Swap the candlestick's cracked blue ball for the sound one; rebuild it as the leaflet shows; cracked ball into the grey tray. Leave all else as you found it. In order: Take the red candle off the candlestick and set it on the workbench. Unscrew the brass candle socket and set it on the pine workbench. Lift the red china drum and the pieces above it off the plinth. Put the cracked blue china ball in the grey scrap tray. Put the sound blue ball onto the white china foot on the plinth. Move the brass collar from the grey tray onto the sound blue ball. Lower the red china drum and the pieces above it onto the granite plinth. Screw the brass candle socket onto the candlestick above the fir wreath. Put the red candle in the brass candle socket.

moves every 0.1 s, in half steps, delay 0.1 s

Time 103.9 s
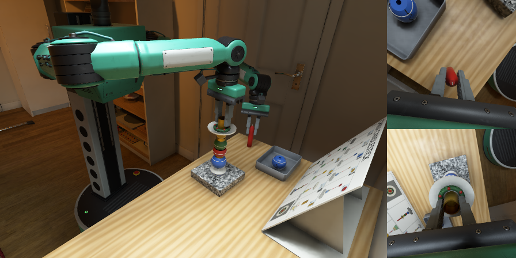C528 R525577414501600500452500588028e437525380 L564616465490595470405500530021e538559570

R496496499500610502500
R496496499498608502500
R496496499498610502500e503488507
R496496501498610500500
R496496501498610500500
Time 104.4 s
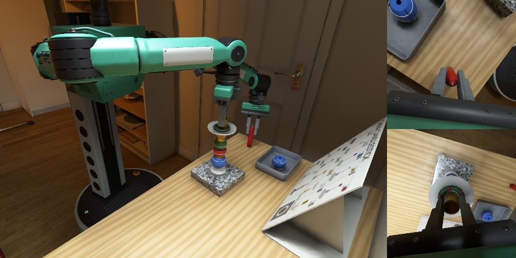C528 R525577414500600500550500587028e437522380 L564616465491595470405500530021e538559570

R496496501500610502500
R496496501500610502500
R496496501500610502500e505484509
R496496501498610502500
R496496501498612502500
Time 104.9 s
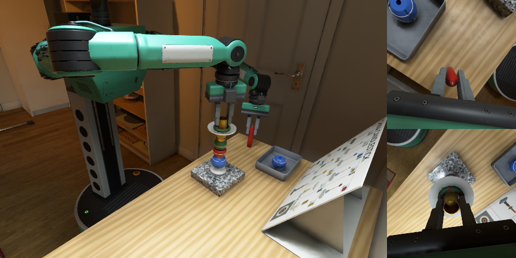C528 R525577414500600500599499514028e437520381 L564616465491595470405500530021e538559570

R496496501500612502500
R496496501500602502500
R496496501500564502500
hold
hold
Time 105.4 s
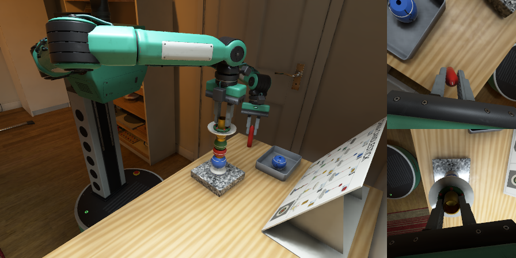C528 R525577414500600500579500438028e437516382 L564616464491595470405500530021e538559570

hold
R496496501500496500522 L498478500
R496496501500486500500 L494454499
R496496499500450500500 L483424493498496500500
R498500500500412502500 L470406485498492500500e505462497
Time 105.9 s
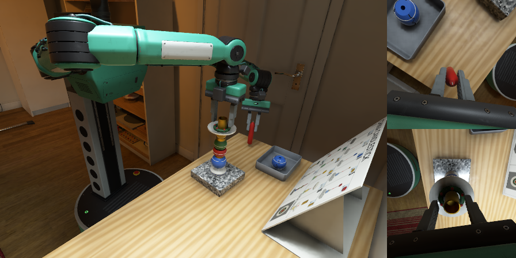C528 R525577414500600500588500452050e437517381 L563608464491595469404500529021e538556570

R498500500500394500500 L462396480500490500500e505454491
R498500500502392500500 L457398477500488500500e504454484
R496500499502392500500 L455398477500490500500e505454479
R498498500500392500500 L457394479500492500500e504452474
R498498500500392500500e506512503 L456398481502494502500e502454472
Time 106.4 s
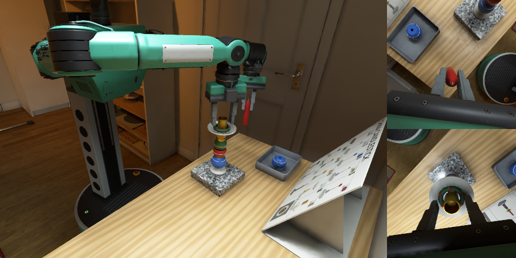C528 R525577414500600500592500538050e437520381 L553583459494595468402501521021e539545568

R500494502500392498500 L459392480500496502500
R496500501500390498500 L459398480500498500500
R496500499502390500500 L462402480
R498498500502392500500 L468424483500498500500
R498498502500392500500 L477446491
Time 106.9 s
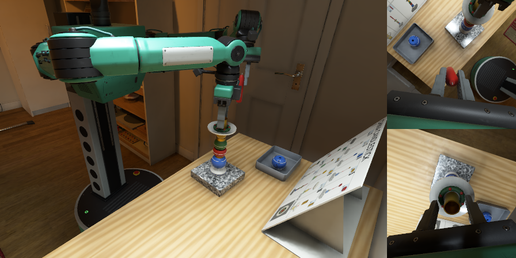C528 R525577414500600500518500598050e437523380 L543557454495595469402500518021e539533561

R500498502500390498500 L486472496
R498498502500392498500
R498498502500392500500 L500496502
R498498502500392500500e506506503
R498500502502392500500
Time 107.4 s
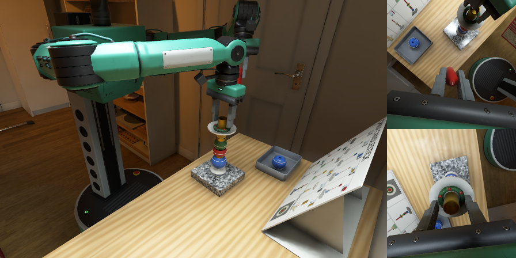C528 R525577414500600500426500567050e437526380 L541552453495595469401500517021e539529559

R498498502502392500500
R498498500500392500500
R498498500500392500500
R498498502500390500500
R498498502502390500500
